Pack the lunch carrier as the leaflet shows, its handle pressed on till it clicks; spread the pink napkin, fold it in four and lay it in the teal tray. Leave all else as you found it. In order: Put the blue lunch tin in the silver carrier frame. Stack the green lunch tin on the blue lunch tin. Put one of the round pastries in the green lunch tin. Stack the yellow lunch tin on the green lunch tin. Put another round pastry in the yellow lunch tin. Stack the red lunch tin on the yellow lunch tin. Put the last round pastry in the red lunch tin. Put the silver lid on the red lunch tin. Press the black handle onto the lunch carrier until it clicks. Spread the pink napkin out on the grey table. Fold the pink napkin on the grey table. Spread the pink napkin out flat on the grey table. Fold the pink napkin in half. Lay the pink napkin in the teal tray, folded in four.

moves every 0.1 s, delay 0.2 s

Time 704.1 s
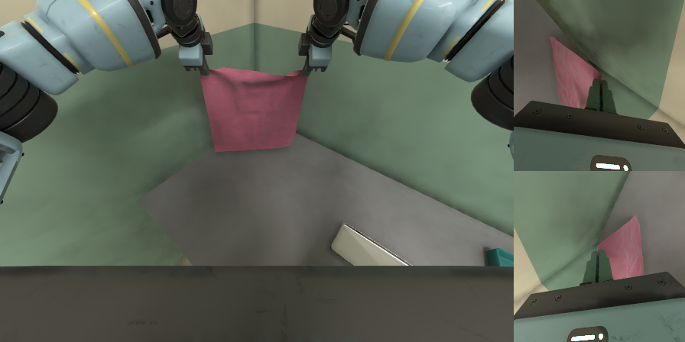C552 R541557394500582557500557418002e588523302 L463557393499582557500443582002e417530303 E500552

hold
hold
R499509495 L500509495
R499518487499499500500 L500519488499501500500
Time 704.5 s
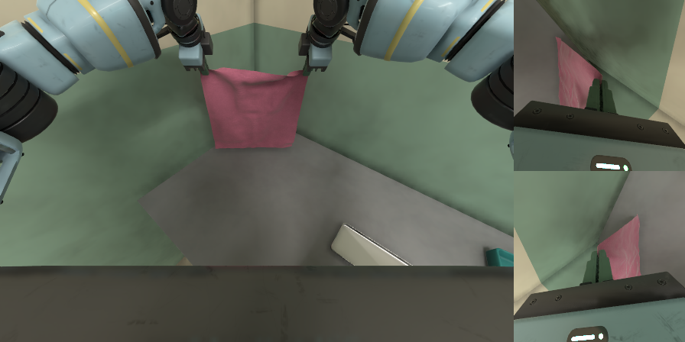C552 R541557394500582557500557418002e588523302 L463557393499582557500443582002e417530303 E500552

R500525475498499500500e522503494 L500525475498501500500
R500525463497500500500 L501525463497500499500e472507491
R501525453496500500500 L500525454496500500500
R501522451495500500500 L500523451495500500500
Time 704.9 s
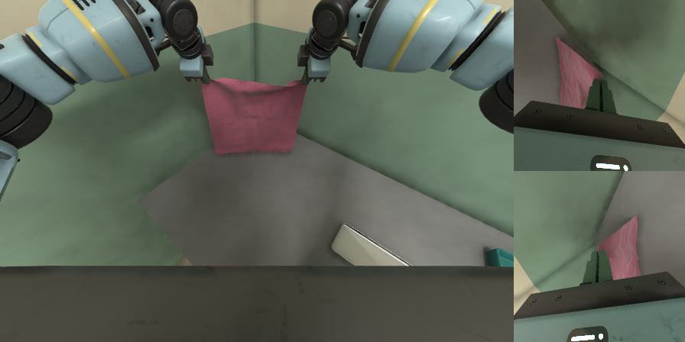C552 R541564388500583556501556417002e593524300 L463564388500583556500444583002e412533301 E500552

R501525451494500500500 L500526451494500500500
R500527453494500500500e519505491 L500527453494500500500
R500529454493500500500e518505491 L500529454493500500500
R500531455493500500500e515507493 L500531455493500500500
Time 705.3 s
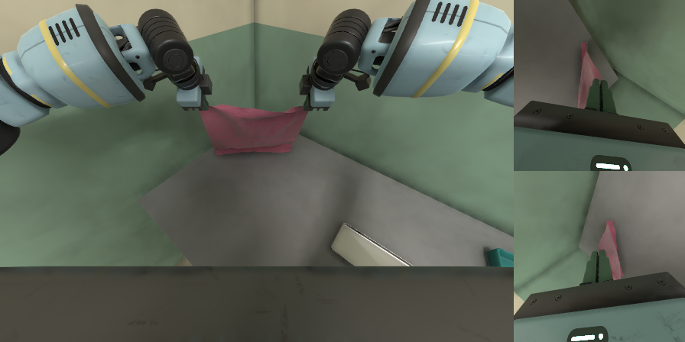C552 R541574368500586551500551414002e604526296 L463574368500586551500449586002e400536297 E500552

R501535457492500500500e511511496 L499536457493500500500
R501535459493500500500 L500536458493500500500
R501536460493500500500 L500536460492500500500
R500537460493499500500 L500537460492500500500e492513494
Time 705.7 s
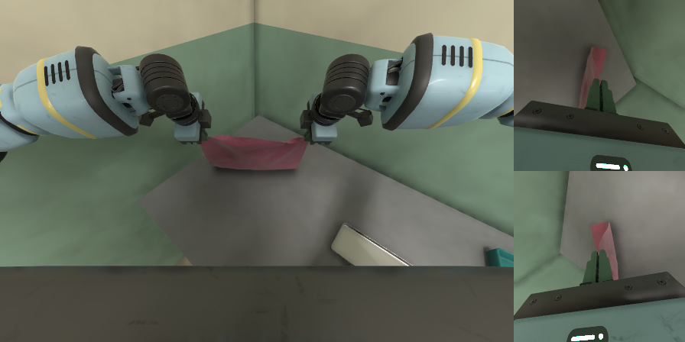C552 R541588349500591542500542409002e611529293 L463588348500590543500457590002e393541293 E500552

R500538460492500500500 L499538461493500500500e493514494
R500538461493500500500 L500539461493500500500e494517495
R500539462493500500500 L500540462492500500500e496520496
R500538463493500500500 L500539463493500500500e496520495
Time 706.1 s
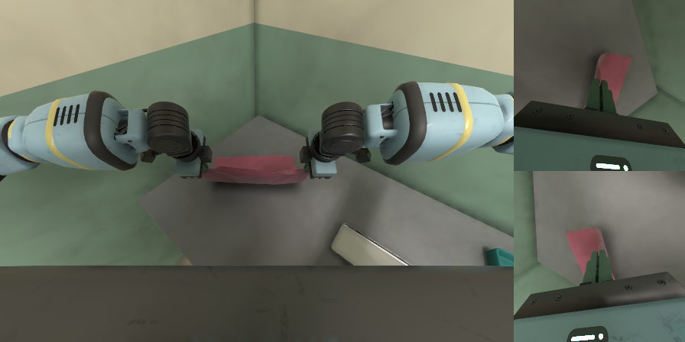C552 R542604332500594533500533406002e614536292 L463604332500594533500467594002e390548290 E500552

R501538463493500500500 L500538463493500499500e496520494
R500538462493500500500 L500538462493500499500e498521494
R500537461493500500500 L500537461493500500500e499521495
R500535461493500500500 L500535461493500500500
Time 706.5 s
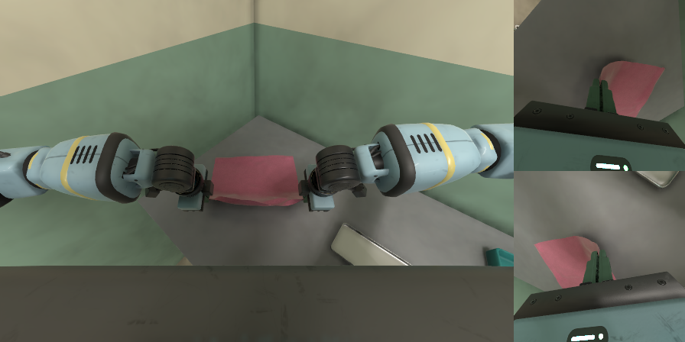C552 R542621315500597523500523403002e614544292 L463621315500597523499477597002e388556288 E500552

R500531465495500501500 L500531465495500500500
R500526469496500501500 L500526469496500500500
R500519476497500500500 L500519476
R500512485 L501512485498500500500
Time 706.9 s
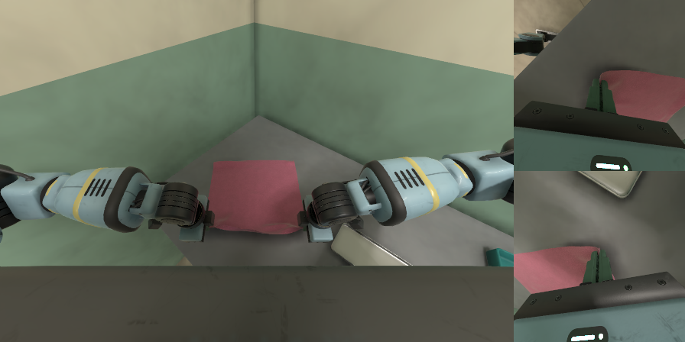C552 R542636299500599515500515401002e614554292 L463636299500599515499485599002e388565286 E500552

R500506493 L500507493
hold
L500500500
hold
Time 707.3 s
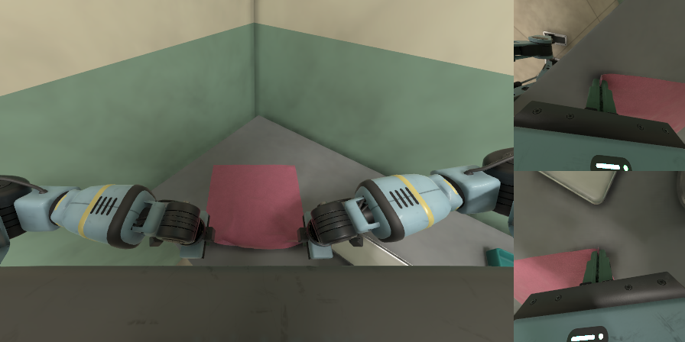C552 R542642292500599512500512401002e614560291 L463642292500599512499488599002e388570284 E500552

hold
hold
hold
hold
R501500500
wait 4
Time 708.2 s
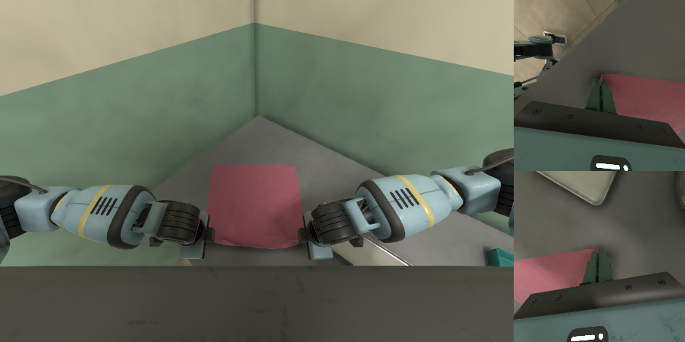C552 R542642292500599512500512401002e614560291 L463642292500599512499488599002e388570284 E500552

R500500500500500500524 L500500500500500500524
hold
hold
hold
hold
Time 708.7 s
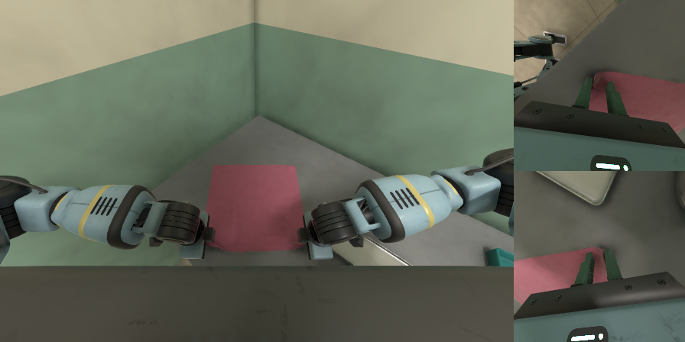C552 R542642292500599512500512401026e614560291 L463642292500599512499488599026e388570284 E500552

hold
R500500498 L500500498
R500499494 L500499493
R500495489e499497501 L500495488
R500487485 L500487485
R500478492499500500504 L500478492500500500503
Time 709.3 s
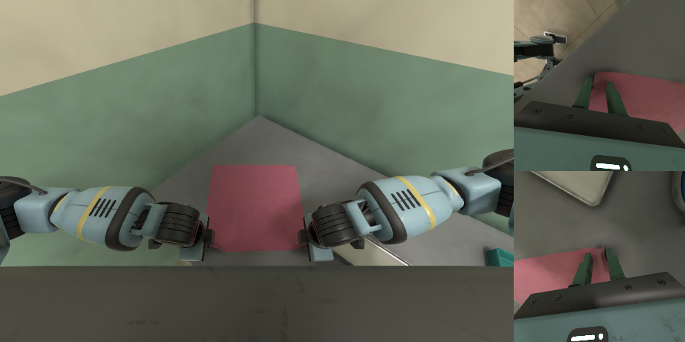C552 R542641290500599512500512401026e614560291 L463642290500599512499488599026e388570284 E500552

R500472505 L500471505
R500470521498500500506 L500470520499500500506
R499472533497499500500 L499472533497501501500e500474508
R499475541497500499506 L500475541497501501507
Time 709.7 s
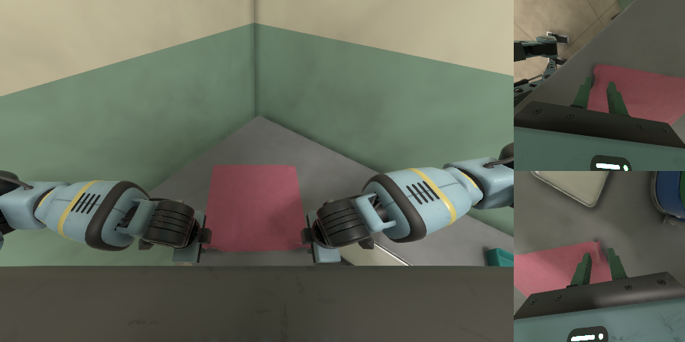C552 R542632290500599511500511401036e615555291 L464632289500599512499488599035e387567285 E500552

R499479544497500499500 L501478544497500500500
R499485545497500500508 L500484544497500500508
R500490546497500500500e492491506 L500490547497500500500
R500495547497500500507e488494508 L500495548497500500507
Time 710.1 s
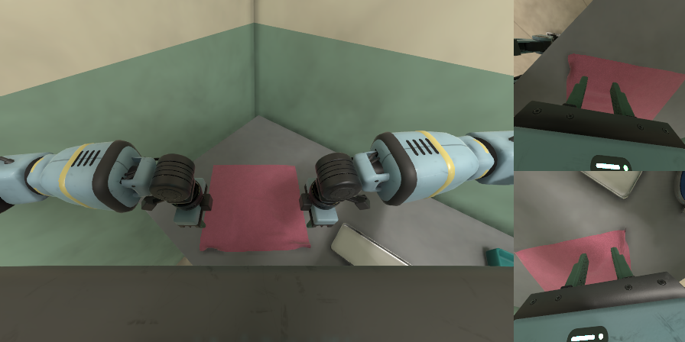C552 R542621307500600506501506400049e615546292 L463621306500600507500493600049e388558288 E500552

R499499546497500500500e486499509 L500498546497500500500
R499500539498500500503e487501508 L500499538498500500500
R500501527498500500500 L500501526498500500500
R500500515 L500500515
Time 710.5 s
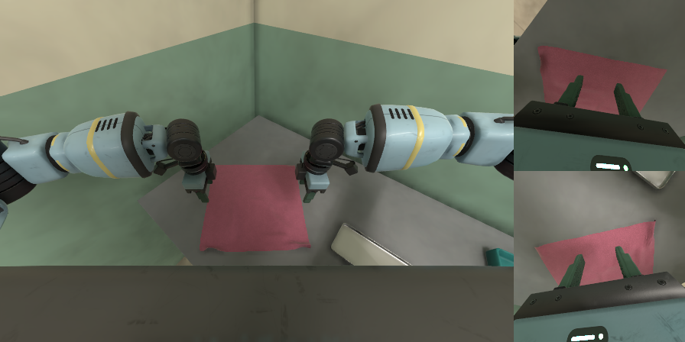C552 R541619326500600501501501400060e610544295 L464619326500600502500498600057e393555292 E500552

R500500506 L500500507
R500500502 L500500503501500500503
hold
hold
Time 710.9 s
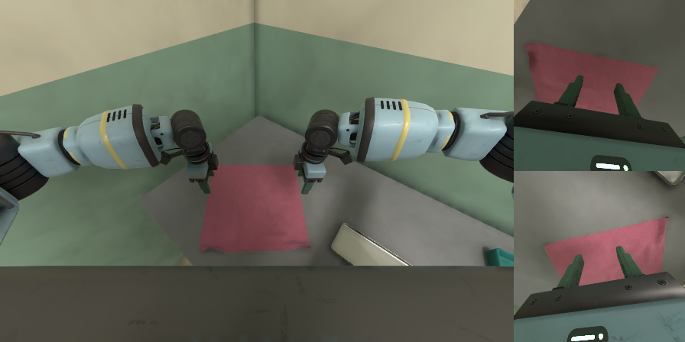C552 R541619332500600500501500400060e607544297 L463619332500600500500500600057e397555294 E500552

hold
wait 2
R500510500500500500491 L499511500500499500490
R499522500500500500486 L497523499499499500486
R498537499 L496537499e501515498
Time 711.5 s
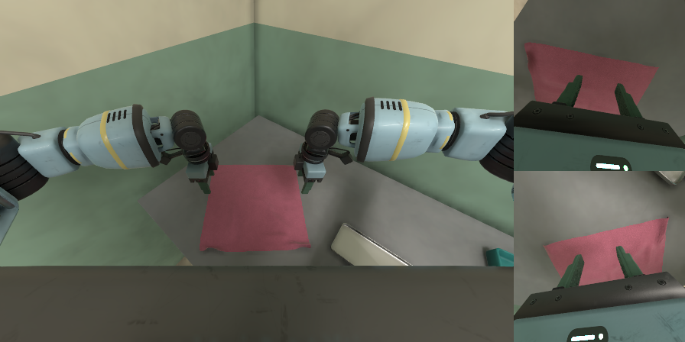C552 R541619332500600500501500400060e607544297 L464620332500600501500499600060e397555294 E500552

R498544499 L495544500e503517498
R498543499 L496542499
R499535499 L498535499
R500523499 L499523500
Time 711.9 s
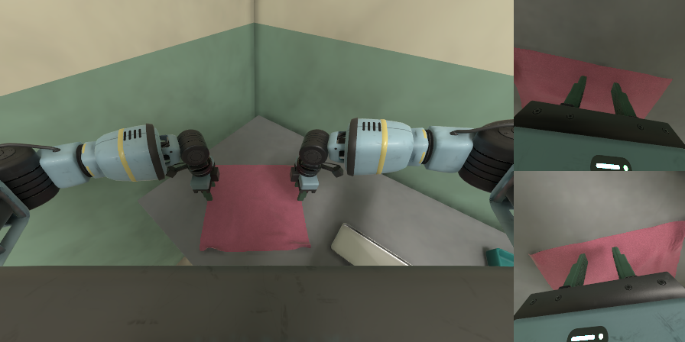C552 R541636332500600499501499400046e605552298 L462636332500600500499500600046e397561294 E500552

R500513500 L500513500
L500505500
hold
hold
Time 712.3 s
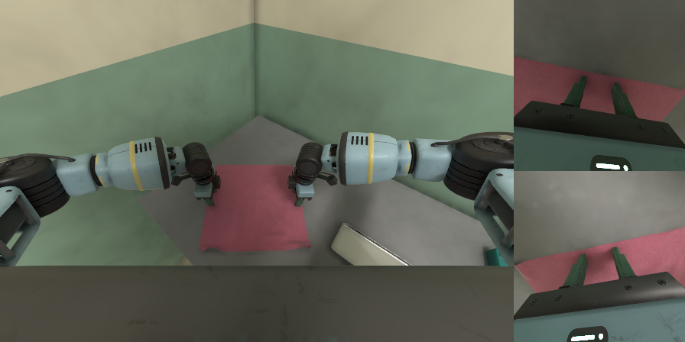C552 R541644332500600500501500400046e602558299 L461644332500600500499500600046e399567293 E500552

R500503499
R500503499499500500490 L500503499500500500490
R500503500499500500490 L500503500500500500490
R500504500499500500490 L500503500499500500490
R500504499499500500490 L499503500500500500490
R500503499499500500490 L499503500500500500490
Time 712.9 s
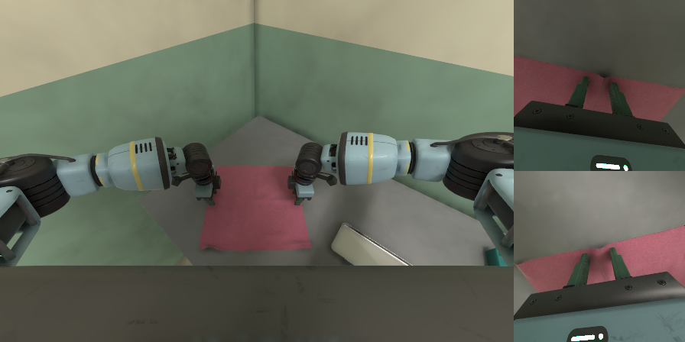C552 R541644333500600500501500400036e602558299 L461644332500600500499500600037e399567293 E500552

R501503499499500500490e500498501 L500503499499500500490
R501504499500500500490 L500503500499500500490
R501503499500500500492 L500503500500500500491
R501503499499500500493 L500503499500500500492
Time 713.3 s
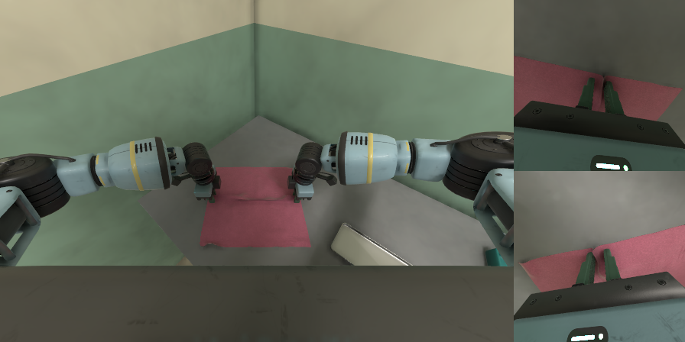C552 R540644333500600500501500400017e602558299 L461644332500600500499500600017e399567293 E500552

L499503499500500500495
hold
R500504499499500500495
hold
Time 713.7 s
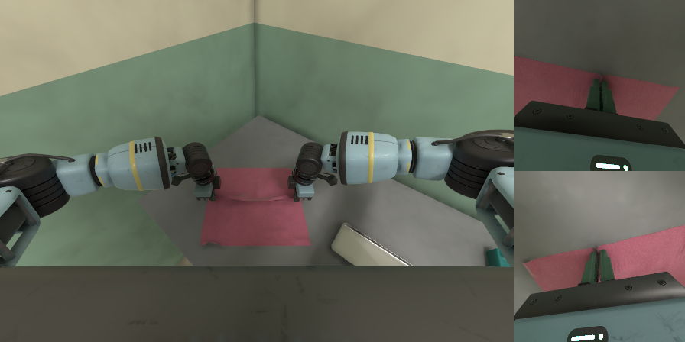C552 R540644332500600500501500400006e602557299 L461644332500600500500500600002e399567293 E500552

hold
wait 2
R501494501501500500500 L500494501501500500500
R500483503504500500500 L499483504503500500500
R500467510507500500500 L500466510507499500500
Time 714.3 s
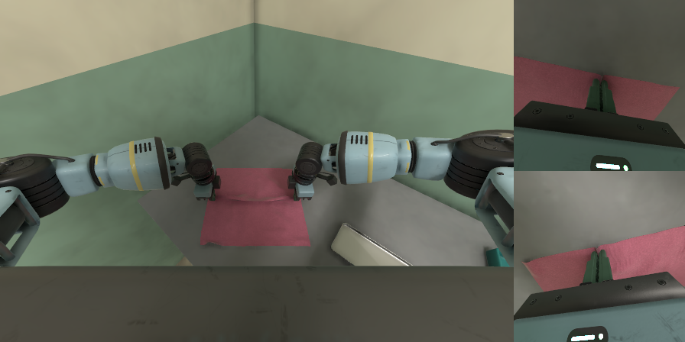C552 R540644332500600500501500400002e602557299 L461644332500600500500500600002e399567293 E500552

R500456515509500500500 L500456514509500500500e493475501
R500454523510501500500 L500453523510500500500
R500456530511500500500e501475500 L499455530511500500500
R500459535511500500500e499477501 L499458535511500500500
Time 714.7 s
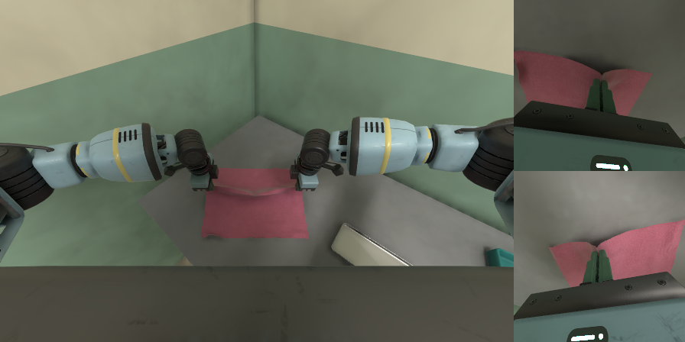C552 R541629337500599511501511401002e605551298 L461629337500599511500489599002e396561293 E500552

R499458537512500500500e497479501 L500459537511500500500
R499458538512500500500 L501459538512500500500
R500461535511500500500 L500461535512500500500
R500478524508500500500 L500476525509500500500
